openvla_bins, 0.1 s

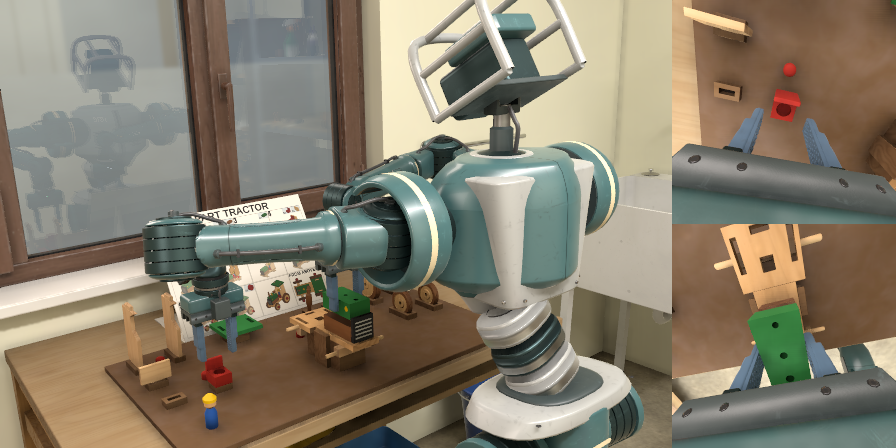R 20 155 1354, 4 97 25, 81 -17 56, 49. L -229 242 1294, 4 97 25, 81 -18 56, 53. Base. Camera 640, -4 -97 -25

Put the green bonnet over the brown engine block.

128 129 128 128 128 128 88 128 128 128 128 128 128 123 128 128 128
